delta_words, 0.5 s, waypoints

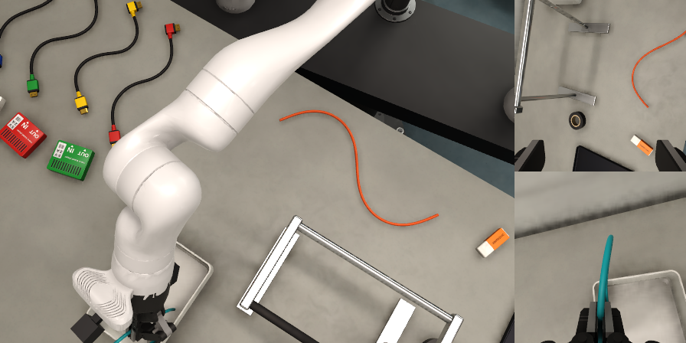R -178 768 -44, -22 83 -51, -74 19 64, 3. L 337 606 178, -39 85 -36, 30 48 82, 85. Camera 948, 0 97 23, 100 0 0

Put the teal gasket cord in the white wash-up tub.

R right 7 down 69 away 48 tipaway 17 cw 22 tipright 16 close 3 L right 0
